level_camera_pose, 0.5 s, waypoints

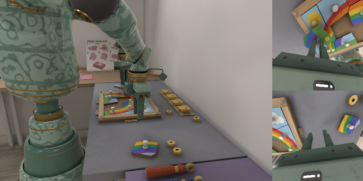R 5 287 666, -1 100 0, 29 1 -96, 36. L -67 273 1055, -1 100 0, -53 -1 -85, 14. Base. Camera 357, 0 29 96, 100 1 0
R501572416499600500529501404036 L483568514499600500447499415014 B500500500

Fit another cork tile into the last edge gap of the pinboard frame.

R506573387499600500562501421036 L479568492499600499401499485001
